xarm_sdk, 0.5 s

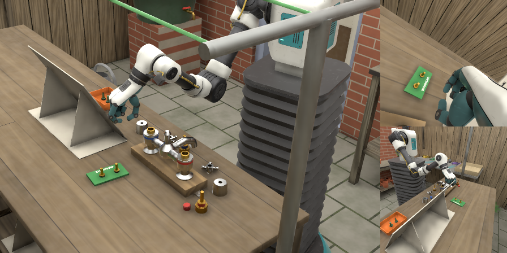R 559 -320 155, 0 0 -100, 90 -44 0, 6, tips 17 32 106, 18 62 108, 6 43 74, -10 40 66, -21 39 59. Base. Camera 1547 629 949, -70 -49 -51, -59 81 2
arm.set_servo_cartesian([559.4, -320.1, 155.2, -179.8, 0.0, 64.1])
arm.set_gripper_position(52)
arm.move_thumb(17.2, 31.9, 106.0)
arm.move_index(17.8, 62.3, 107.6)
arm.move_middle(5.8, 43.1, 74.1)
arm.move_ring(-9.9, 40.1, 65.9)
arm.move_little(-21.4, 38.6, 59.0)
base.move(0.0, 0.0, 0.0)

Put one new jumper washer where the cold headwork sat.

arm.set_servo_cartesian([558.0, -318.1, 156.5, -179.9, 0.0, 64.1])
arm.set_gripper_position(53)
arm.move_thumb(17.2, 31.4, 105.3)
arm.move_index(17.5, 62.1, 107.4)
arm.move_middle(5.7, 43.3, 74.4)
arm.move_little(-21.2, 38.7, 59.1)
base.move(4.0, -6.9, 2.0)
